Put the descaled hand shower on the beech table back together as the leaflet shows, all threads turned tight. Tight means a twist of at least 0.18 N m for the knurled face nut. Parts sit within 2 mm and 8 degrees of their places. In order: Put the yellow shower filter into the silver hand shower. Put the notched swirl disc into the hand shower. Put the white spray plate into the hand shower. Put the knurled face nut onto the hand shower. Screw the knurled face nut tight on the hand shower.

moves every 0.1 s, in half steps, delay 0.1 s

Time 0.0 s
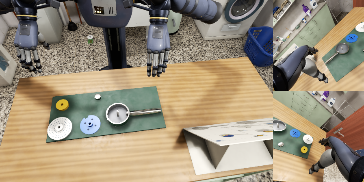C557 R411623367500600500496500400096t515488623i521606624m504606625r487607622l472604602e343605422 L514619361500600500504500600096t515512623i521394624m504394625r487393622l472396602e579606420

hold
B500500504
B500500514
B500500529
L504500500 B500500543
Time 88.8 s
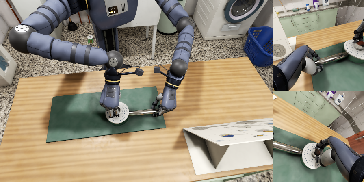C557 R480668335500600500486500401020t508529624i526565626m506564624r489543556l478542551e404603370 L522679340451587493485500599013t514471624i515432626m506455563r490457556l478459551e566643445

R502482499t501497500i500504500m500504500e501484502 L500484500t500504500i500497500
R500458500t503490500i499508499m500510500r500499502l500499502 L500458500t500510500i500492500m500501504r500501502l500501502
R491436505t506481500i499514500m500516501r500498506l500499503 L501432502t500514500i500488500m500501506r500502506l500501503
R478424509t505486501i499512500m500513501r500499504l501497504 L499416502m500500506r500501504l501503504e512456492
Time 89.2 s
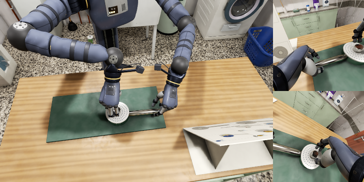C557 R480662335500600500486500401035t510522624i525572625m506571624r490543557l478541552e404600370 L522673340451587493485500599023t514479624i515426626m506455565r490458557l478459552e566641445

R459424516i499507500r501497504l501499505 L500406508m500500506r501503504l501501505
R440432522t502499500r501498504 L504406522t501503500m500501505r500502504
R433444526t501501500l500500503 L508418541m500501504l500499503
R435452526r500500502e436488529 L512430561r500500502l500500502
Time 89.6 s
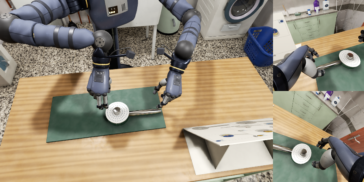C557 R469647339501600500486500401055t515511624i524582625m506582625r491539563l479539557e394595374 L523653344451587492485500599036t515488624i515418626m506456572r490461563l479461558e570632445

R445462520r500500502l500500502 L515442571501500502500r500500502
R459470516 L515450571m500500501
R478484509 L511462559r500499501
R492494502r499501501 L509472543r500499501
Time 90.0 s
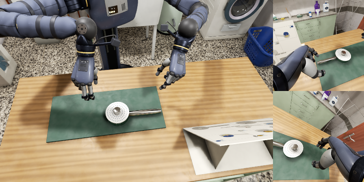C557 R459639343501600500486500401055t515512624i524582625m506582625r491539565l478539560e382594379 L526641359451587492484501599036t515488624i515418626m506456574r490461565l478461559e580628453

L505484526
hold
hold
hold
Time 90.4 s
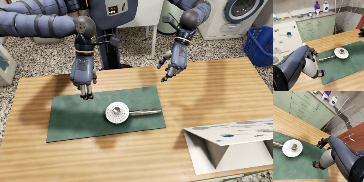C557 R458639343500600500486500401055t515512624i524582625m506582625r490540566l478539560e381594380 L527638363451587492485500599036t515488624i515418626m506456574r490460566l478461559e583627457

hold
hold
R500500500
hold
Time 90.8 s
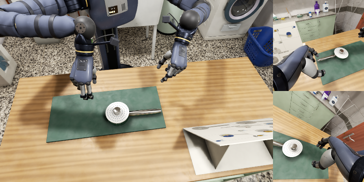C557 R458639343500600500486500401055t515512624i524582625m506582625r490540566l478539560e381594380 L527638363451587493485500599036t515488624i515418626m506456574r490460566l478461559e583627457

hold
hold
hold
hold
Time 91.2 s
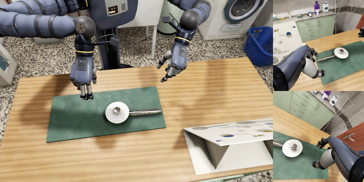C557 R458639343500600500486500401055t515512624i524582625m506582625r490540566l478539560e381594380 L527638363451587493485500599036t515488624i515418626m506456574r490460566l478461559e583627457

done
